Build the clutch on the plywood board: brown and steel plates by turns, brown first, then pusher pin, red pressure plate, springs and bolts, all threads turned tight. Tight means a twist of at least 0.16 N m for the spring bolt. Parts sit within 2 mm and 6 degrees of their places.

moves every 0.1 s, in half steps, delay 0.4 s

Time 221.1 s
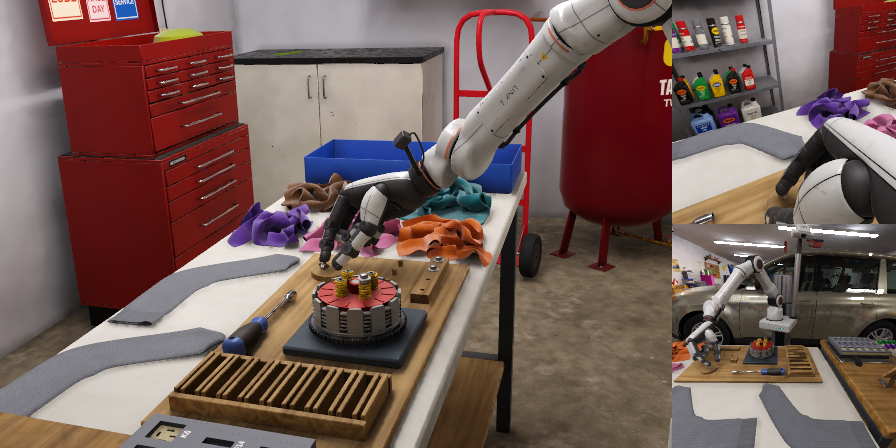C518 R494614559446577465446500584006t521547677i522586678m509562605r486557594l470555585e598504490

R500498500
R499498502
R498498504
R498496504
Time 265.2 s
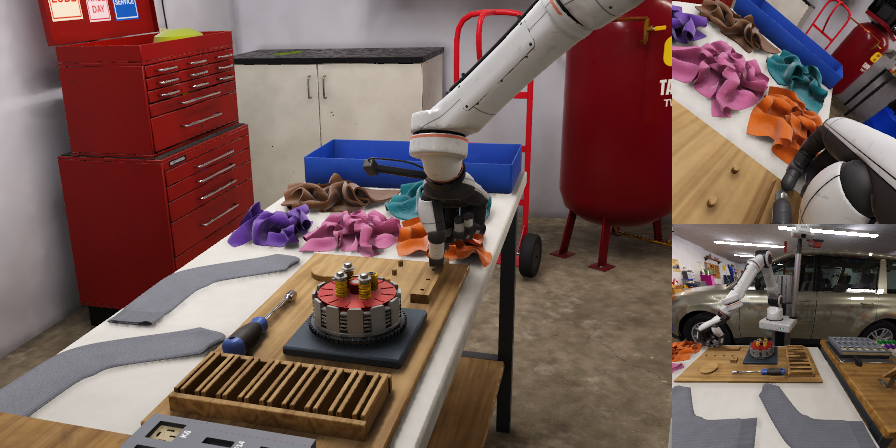C518 R541621564501600501529499596002t524549655i526583656m509561596r486558585l470558577e597495474

R503484499t500506497m500502498r500502499l500500499
R503478499t500505498r500502499
R501468498t500503499i501497498r500502499
R498454495500498500500t500502499m500500502r500501501l501500501
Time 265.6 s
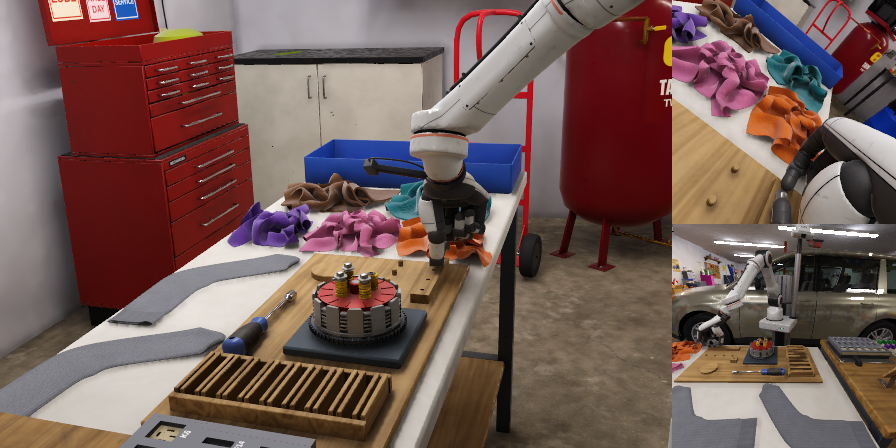C518 R541621564501600501529499596002t525550655i525584657m509562590r486559580l469559573e597495474

R491450482500492500500m500499503r500500502l501499502
R481450462500482500500m500499503r500499503
R469458436498472499500i500498499m500499502l501499502
R457466415498462499500
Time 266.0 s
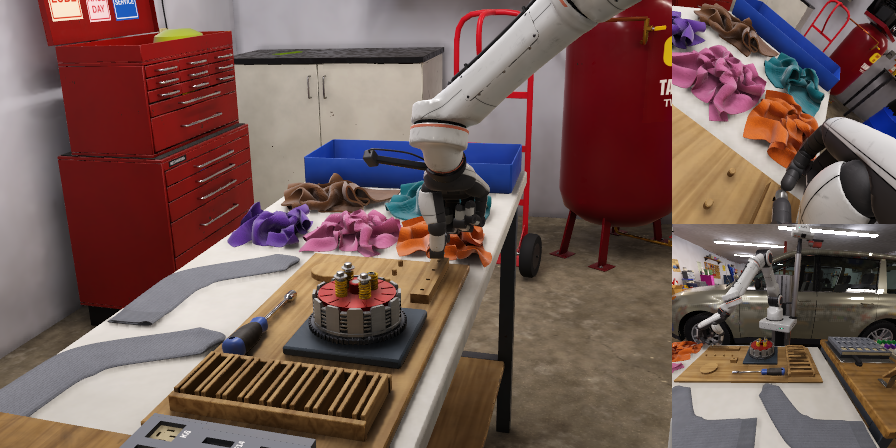C518 R541616564501600501529499596003t525550655i526583657m509564589r486560580l469559572e599493472

R452474401500456500500t500504498i500497499r499500500
R448476397499454502500i501496499m500501499r499501498l500501499
R448474397497454501500t500505498i501495498m500501498r500501497l500501498
R448476397497452501500m500501497l500501498
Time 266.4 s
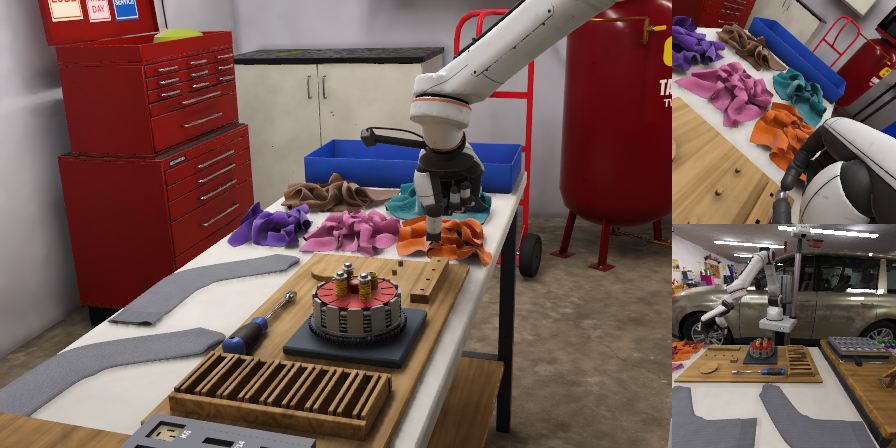C518 R535605554501600501513499599003t525549655i526583656m509563592r486560583l469558575e605487462

R449476400497454501500t500506497i501494497r500501498
R448476397497454501500l500501499
R451482405496456503500t500507497i501493497
R460492418495462502500
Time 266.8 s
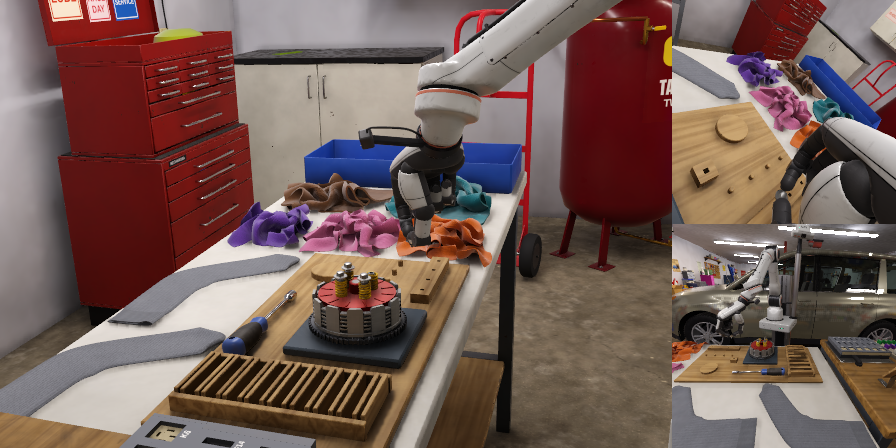C518 R523600531501600502478498598003t525549655i526583656m509564591r486560581l469559574e612482452

R472500439496472500500
R482504464497484501500
R494506486496494503500
Rt501506498i501494497
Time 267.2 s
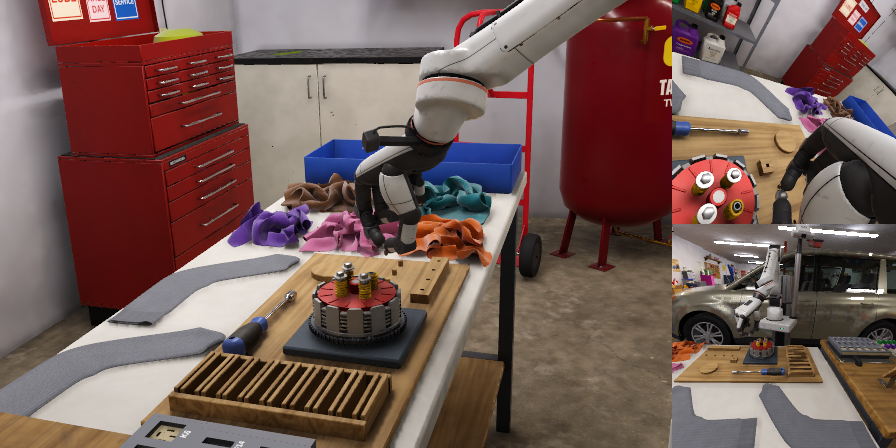C518 R512596510500600503447498585003t524549655i526583657m509564589r486561580l468560572e616481447

Rt501504499i501496498
R502498501t501503499m500500501r500499501l501499501
Rm500499503r500499502l501499502
R502500501501500503500t500503498r500499502l501499502
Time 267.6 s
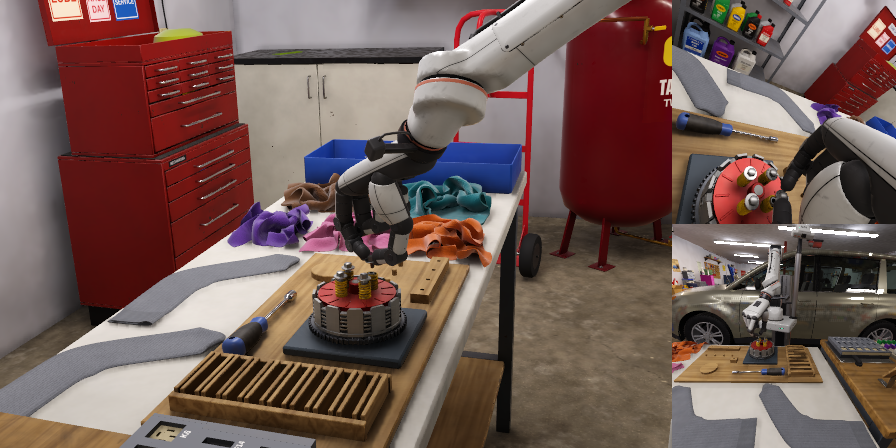C518 R508597503500600502438499579003t524549655i525583657m509564589r486561580l468560572e616481447

R502504501502500505500i500497498m500499502r500500502l501499502
R503508499502500505500
R503512499502500505500
R501512498501504503500
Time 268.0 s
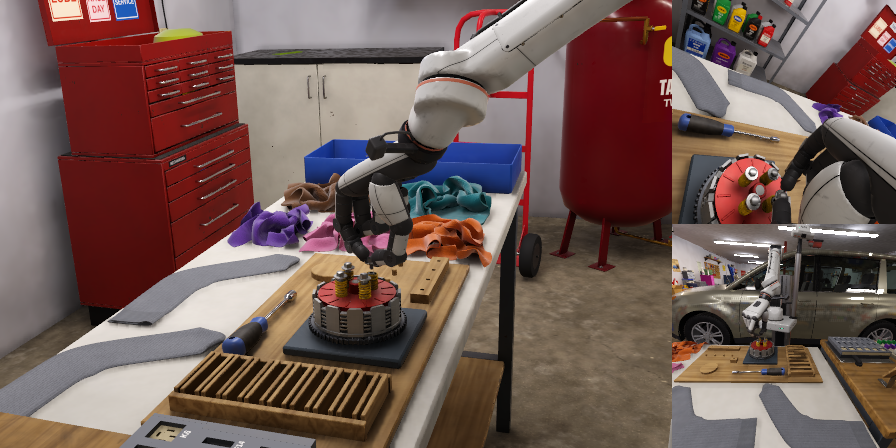C518 R508597503500600501438499579003t525549655i526583657m509563591r486560581l469559574e616481447

R503510499500510500500
R503504499500524500500
R503500499500544500500m500500501
R501500498501552498500t500504499i501495498m500501500
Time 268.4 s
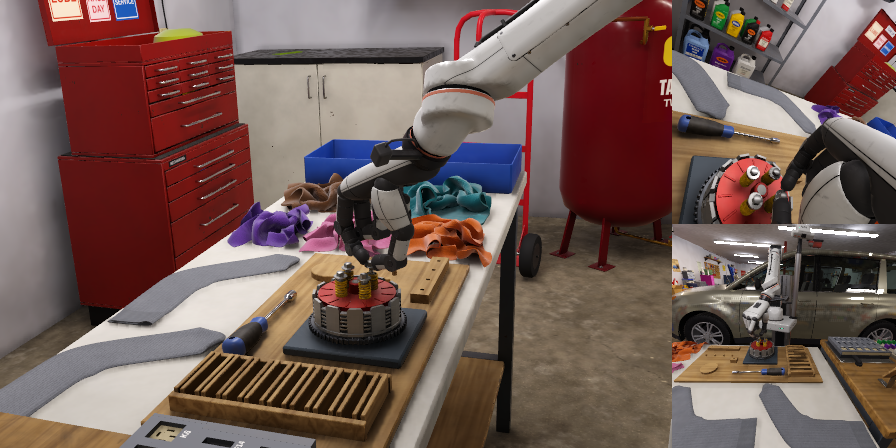C518 R508599503496600502439496579003t525549655i525583656m509563593r486560583l469558575e616481447

R501500498503542499500m500501498r500500498l500501499
R501500498501528498500t501505498i501494497m500501497r499501497l500501498
R501500498500512500500t501506498i501493497l500501498
Rt502507498m500500498
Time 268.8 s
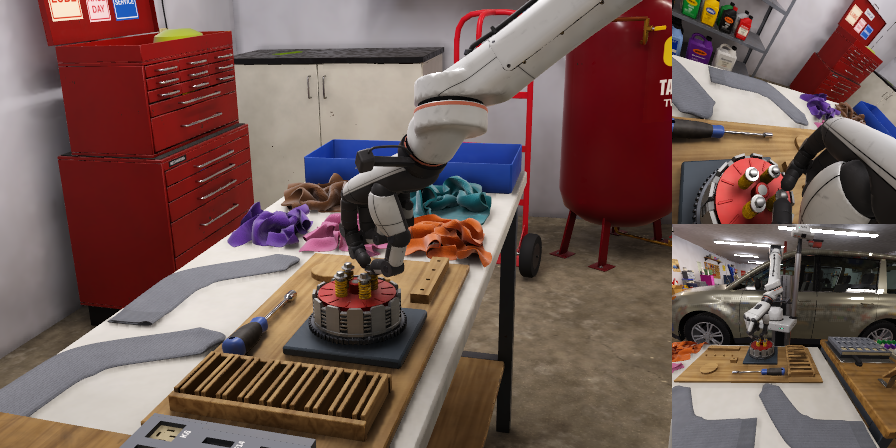C518 R508600503496600503455496589002t524549654i525583656m509563593r486560583l469558575e613481447

Rl501500499
Rr500501499
Rt501503498i501496498r500500499l501500500
R502500501t500499500i500499500m500500501r500500501l500500501
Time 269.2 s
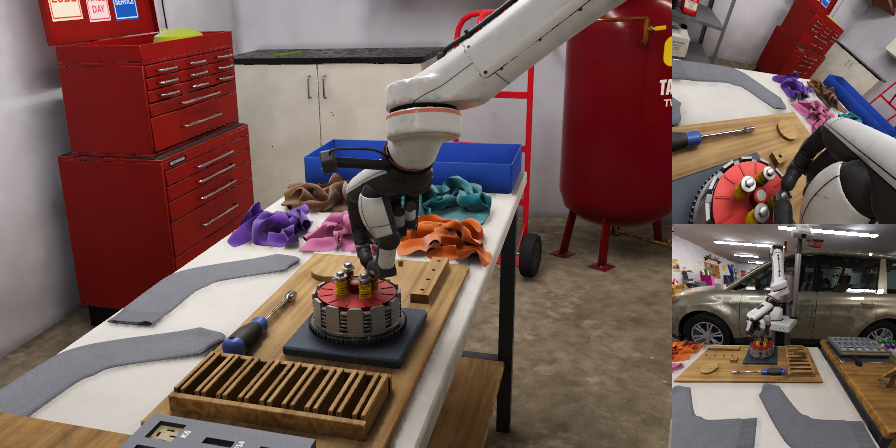C518 R508600503497600504476495597003t523550655i525583656m509564590r485561580l469559573e608483446

Ri500501500r500500501
Rt500498500i500502500
Rt500497500i500503500
Rt501498500m500499506r500497504l501498503
Rm500498510r500499505
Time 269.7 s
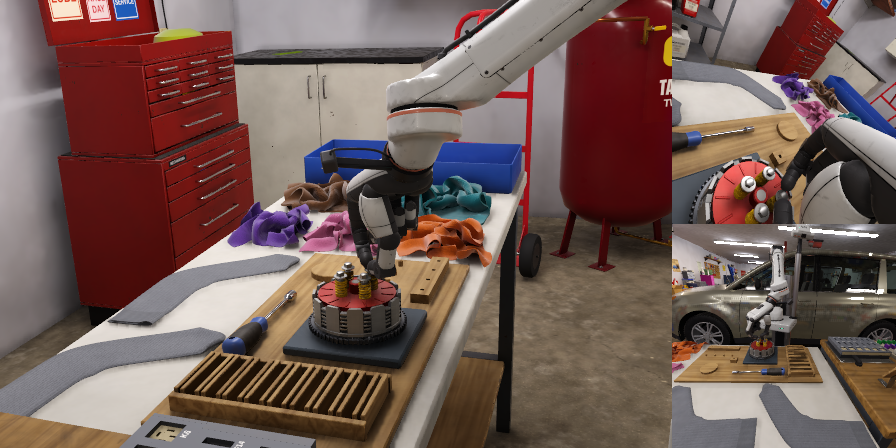C518 R508600503497600504475495597003t523549655i525583657m509564590r485561580l468559573e608483446

Rm500498510r500500506l502496505
R502492501m499500508r500500505l501497505
R502484501m500500503r500500504l501498504
R503474499m500500503r500500503
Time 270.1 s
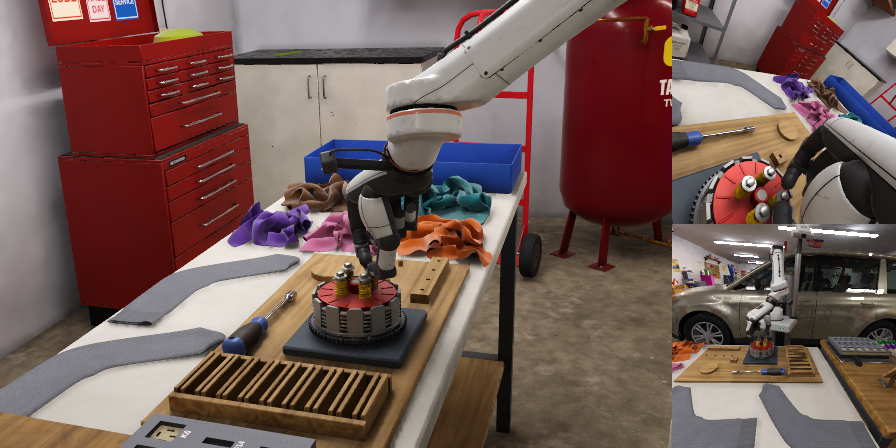C518 R508600503497600504475495597006t523547655i525586657m509563594r486559583l469558575e608483447

R503470499r500500503l501500502
R502474501m500501502l501500502
Rr500499502
Rl500501502
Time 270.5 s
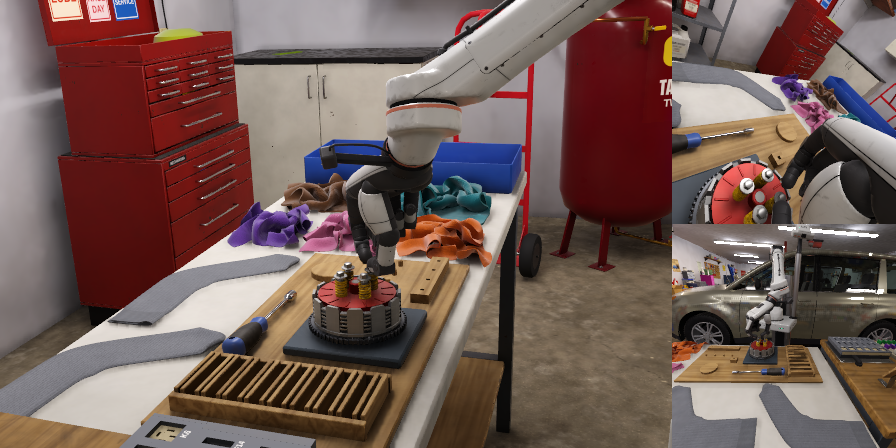C518 R508597503497600504475495597006t524547655i525587657m509561603r486559590l470554581e609482446

Rr500499501
Rr500499501
Rr500499501
hold
